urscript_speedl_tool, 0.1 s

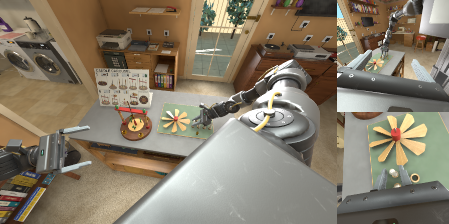R 179 694 491, -64 77 9, 16 1 99, 33. L -281 388 179, 95 7 31, 28 29 -92, 110. Base. Head -39 50. Camera 756, 0 76 64, 100 0 0

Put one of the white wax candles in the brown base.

speedl(in_tool([0.000, 0.000, 0.000, 0.00, 0.00, 0.00]), a=5) # right
rq_move(235) # right
speedl(in_tool([0.000, 0.000, 0.000, 0.00, 0.00, 0.00]), a=5) # left
rq_move(0) # left
set_base([0.000, 0.000, 0.00])
set_head([0.00, 0.00])
